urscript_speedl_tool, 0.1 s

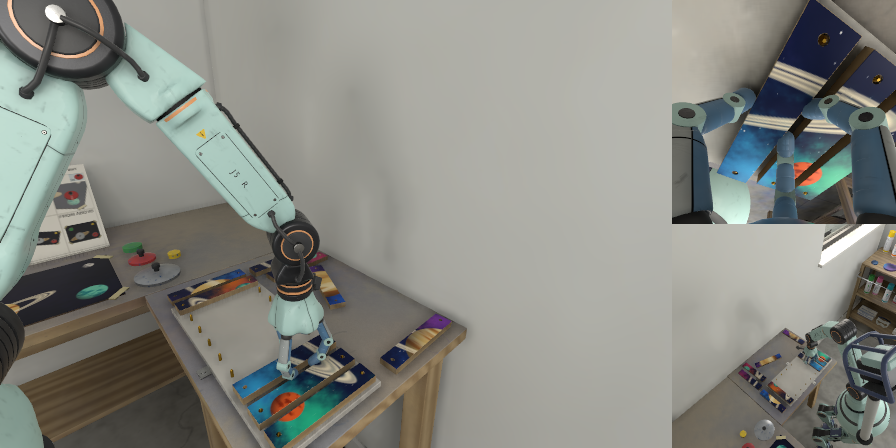R -72 457 473, -1 100 0, 66 1 -75, 43, tips 0 -38 147, 20 15 144, -22 15 144. Base. Camera 485, 0 37 93, 100 1 0

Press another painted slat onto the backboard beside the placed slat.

speedl(in_tool([0.002, -0.014, -0.029, 0.00, 0.00, 0.00]), a=5)
rq_move(146)
set_thumb([0.000, -0.056, -0.010])
set_index([0.091, 0.053, 0.007])
set_middle([-0.070, 0.043, 0.008])
set_base([0.000, 0.000, 0.00])
